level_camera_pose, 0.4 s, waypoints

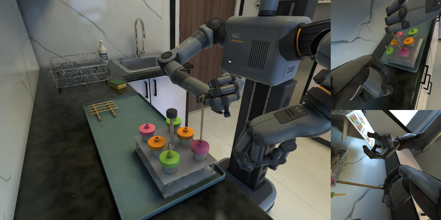R 82 192 397, -88 0 -47, 41 -47 -78, 0, tips 17 38 107, 24 52 109, 6 44 65, -13 42 58. L 182 269 276, 0 100 1, 99 0 -12, 30, tips 16 -23 124, 26 -70 124, 6 -70 124, -13 -40 66. Base. Camera 428, -1 48 88, 100 2 0
R521548349412500453541453422000t500500500i500500500m500500500r500500500 L545567319500600501599500488030t500500500i500500500m500500500r500500500 B500500500

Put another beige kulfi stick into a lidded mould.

R521550349412500453541454421000t501502499i500496498m500500501r500499501 L545567319500600501599500488031t500501500
